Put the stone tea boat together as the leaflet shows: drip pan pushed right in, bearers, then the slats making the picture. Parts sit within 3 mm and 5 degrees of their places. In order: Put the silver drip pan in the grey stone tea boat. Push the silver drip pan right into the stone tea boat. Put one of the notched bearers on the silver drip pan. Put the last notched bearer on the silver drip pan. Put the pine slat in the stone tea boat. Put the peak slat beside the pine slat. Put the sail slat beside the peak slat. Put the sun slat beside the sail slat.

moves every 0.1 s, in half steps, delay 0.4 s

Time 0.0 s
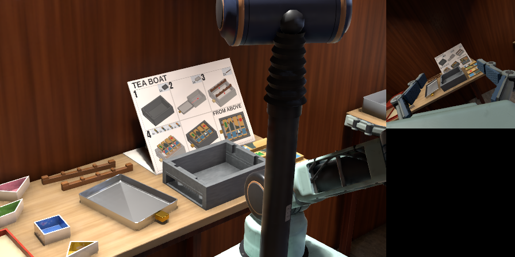C523 R605645604446506584583523551138e589609483

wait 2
R497498503499498498500
R492494508500496494500
R487488512500494492500e499480519
R481484515499490490500e499470527
R477482523500488485500e500468533
R470478527499486482500e496462540
R461476531501482479500e494458547
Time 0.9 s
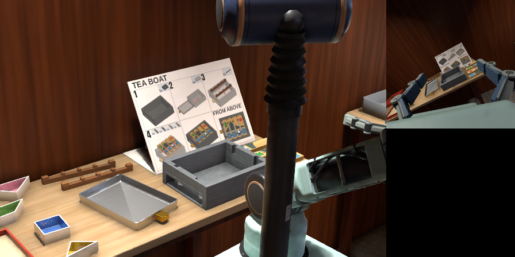C523 R604644605445508583582521553138e590608484

R451474536500478477500e491454554
R442472538502474475500e487450561
R432472541503472472500e482448567
R422474543503470472500e475450571
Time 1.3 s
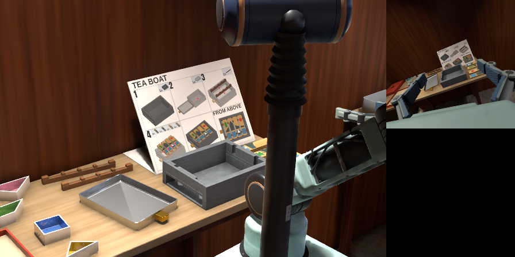C523 R599641609439514578579513560138e589600491

R410476544503466472500e469450577
R402482544503464472500e459452581
R393488543503460470500e450454584
R389496542504460470500e441460584
